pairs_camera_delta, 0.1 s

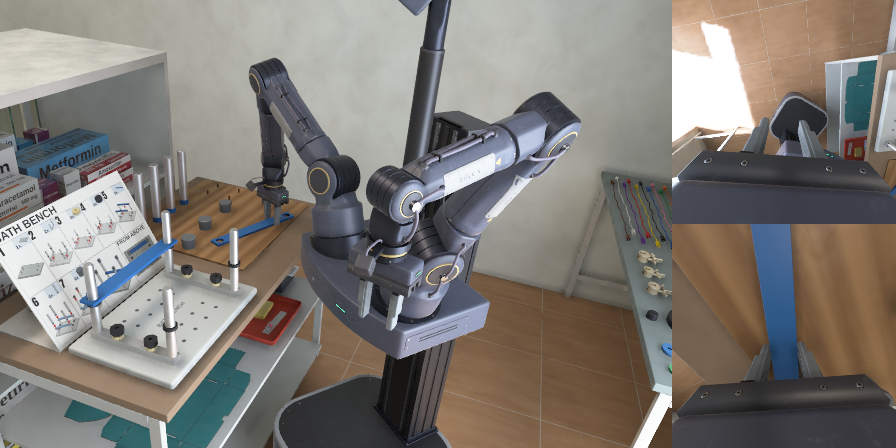R -217 -17 1844, -8 88 47, -72 -38 58, 37. L 70 151 902, -8 88 47, -83 -32 45, 42. Base. Camera 1618, 8 -88 -47

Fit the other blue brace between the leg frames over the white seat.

R: position x=+1 y=-3 z=-2 rotation rx=+0.0 ry=+0.0 rz=+0.1 grip=-37 | L: position x=+0 y=+0 z=+0 | base forward=+0 left=+0 turn_left=+0.0
